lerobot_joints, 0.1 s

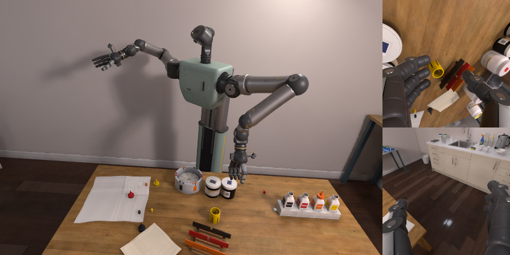R joints 87 126 -58 134 -47 -9 -155, 437 -558 609, 92 -22 -34, -22 -97 3, 126, tips 0 -75 145, 23 74 147, 0 74 147, -23 74 147. L joints -6 110 -31 139 -43 -37 2, 342 473 218, 34 28 -90, 51 75 42, 52, tips 0 36 144, 23 -34 146, 0 -34 147, -23 -34 146. Torso joints 831. Base. Camera 1212 829 1007, -69 -54 -49, -64 77 5
{"right_j1.pos": 87.0, "right_j2.pos": 125.5, "right_j3.pos": -57.6, "right_j4.pos": 134.4, "right_j5.pos": -46.5, "right_j6.pos": -8.9, "right_j7.pos": -154.7, "right_grip.pos": 100, "right_thumb_x.pos": 0.0, "right_thumb_y.pos": -75.3, "right_thumb_z.pos": 145.1, "right_index_x.pos": 23.0, "right_index_y.pos": 73.6, "right_index_z.pos": 146.7, "right_middle_x.pos": 0.0, "right_middle_y.pos": 73.6, "right_middle_z.pos": 146.7, "right_ring_x.pos": -23.0, "right_ring_y.pos": 73.6, "right_ring_z.pos": 146.7, "left_j1.pos": -5.7, "left_j2.pos": 110.4, "left_j3.pos": -31.5, "left_j4.pos": 139.0, "left_j5.pos": -43.5, "left_j6.pos": -37.3, "left_j7.pos": 1.6, "left_grip.pos": 42, "left_thumb_x.pos": 0.0, "left_thumb_y.pos": 35.7, "left_thumb_z.pos": 144.4, "left_index_x.pos": 23.0, "left_index_y.pos": -33.7, "left_index_z.pos": 146.4, "left_middle_x.pos": 0.0, "left_middle_y.pos": -34.4, "left_middle_z.pos": 146.7, "left_ring_x.pos": -23.0, "left_ring_y.pos": -34.0, "left_ring_z.pos": 146.4, "t1.pos": 831.0, "forward.pos": 0.0, "left.pos": 0.0, "turn_left.pos": 0.0}

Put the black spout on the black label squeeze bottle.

{"right_j1.pos": 87.0, "right_j2.pos": 125.5, "right_j3.pos": -57.5, "right_j4.pos": 134.4, "right_j5.pos": -46.6, "right_j6.pos": -8.9, "right_j7.pos": -154.7, "right_grip.pos": 100, "right_thumb_x.pos": 0.0, "right_thumb_y.pos": -75.3, "right_thumb_z.pos": 145.1, "right_index_x.pos": 23.0, "right_index_y.pos": 73.6, "right_index_z.pos": 146.8, "right_middle_x.pos": 0.0, "right_middle_y.pos": 73.6, "right_middle_z.pos": 146.8, "right_ring_x.pos": -23.0, "right_ring_y.pos": 73.6, "right_ring_z.pos": 146.8, "left_j1.pos": -7.8, "left_j2.pos": 100.5, "left_j3.pos": -21.0, "left_j4.pos": 138.7, "left_j5.pos": -52.4, "left_j6.pos": -38.8, "left_j7.pos": 12.3, "left_grip.pos": 42, "left_thumb_x.pos": 0.0, "left_thumb_y.pos": 36.0, "left_thumb_z.pos": 144.2, "left_index_x.pos": 23.0, "left_index_y.pos": -33.6, "left_index_z.pos": 145.9, "left_middle_x.pos": 0.0, "left_middle_y.pos": -34.3, "left_middle_z.pos": 146.7, "left_ring_x.pos": -23.0, "left_ring_y.pos": -33.7, "left_ring_z.pos": 145.7, "t1.pos": 830.6, "forward.pos": -0.1, "left.pos": -0.1, "turn_left.pos": 0.0}
